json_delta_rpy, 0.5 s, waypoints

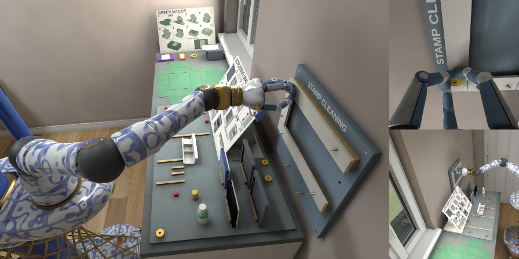R 824 53 398, 100 -1 0, 0 54 -84, 6, tips 0 -7 141, 7 6 143, -11 -12 137. Base. Camera 515 -515 801, 3 74 -67, 100 -8 -4

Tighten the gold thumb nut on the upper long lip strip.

{"arm": {"position": {"x": -1.9, "y": 9.5, "z": -1.5}, "rotation": {"roll": 1.0, "pitch": -0.2, "yaw": 0.6}, "grip": 0.00, "thumb": {"thumb_x": 0.0, "thumb_y": 4.2, "thumb_z": -1.6}, "index": {"index_x": -6.6, "index_y": -3.0, "index_z": -4.0}, "middle": {"middle_x": 5.8, "middle_y": 1.3, "middle_z": -1.0}}, "base": {"forward": -0.1, "left": 0.0, "turn_left": 0.1}}
